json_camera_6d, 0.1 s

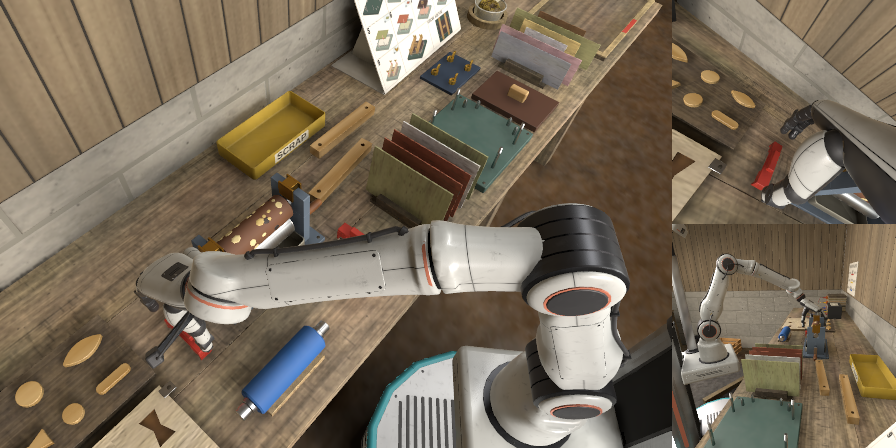R -277 173 884, -6 59 80, -77 -54 35, 107, tips 21 2 177, 34 130 178, 9 131 178, -14 57 94, -30 55 84. Base. Camera 915, 5 -58 -82
{"arm": {"position": [-0.277, 0.173, 0.884], "rotation": [-0.641, 0.596, -0.483, -0.765, -0.543, 0.346], "gripper": 0.107, "thumb": [0.021, 0.002, 0.177], "index": [0.034, 0.130, 0.178], "middle": [0.009, 0.131, 0.178], "ring": [-0.014, 0.057, 0.094], "little": [-0.030, 0.055, 0.084]}, "base": [0.000, 0.000, 0.000]}

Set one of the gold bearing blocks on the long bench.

{"arm": {"position": [-0.273, 0.139, 0.842], "rotation": [-0.594, 0.633, -0.497, -0.803, -0.501, 0.322], "gripper": 0.094, "thumb": [0.021, 0.011, 0.177], "index": [0.034, 0.122, 0.178], "middle": [0.009, 0.123, 0.178], "ring": [-0.014, 0.056, 0.094], "little": [-0.029, 0.055, 0.084]}, "base": [0.000, 0.000, 0.000]}
